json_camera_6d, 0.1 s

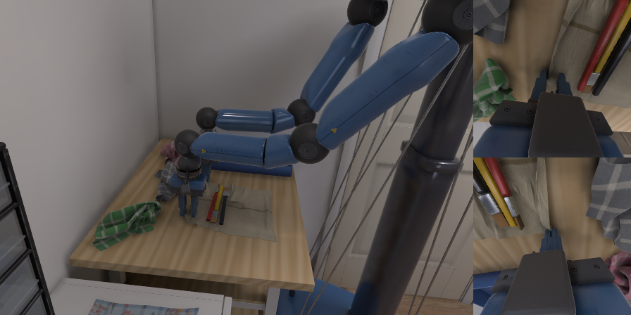R -110 72 1119, -6 89 44, -99 -11 7, 1. L -145 162 938, -6 89 44, 99 12 -9, 23. Base. Camera 583, 6 -90 -44
{"right": {"position": [-0.110, 0.072, 1.119], "rotation": [-0.110, 0.435, -0.894, -0.992, -0.106, 0.071], "gripper": 0.001}, "left": {"position": [-0.145, 0.162, 0.938], "rotation": [0.136, -0.431, 0.892, 0.989, 0.118, -0.094], "gripper": 0.023}, "base": [0.000, 0.000, 0.000]}

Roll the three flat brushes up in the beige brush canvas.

{"right": {"position": [-0.110, 0.072, 1.119], "rotation": [-0.110, 0.435, -0.894, -0.992, -0.105, 0.071], "gripper": 0.000}, "left": {"position": [-0.144, 0.163, 0.938], "rotation": [0.136, -0.431, 0.892, 0.989, 0.110, -0.098], "gripper": 0.020}, "base": [0.000, 0.000, 0.000]}
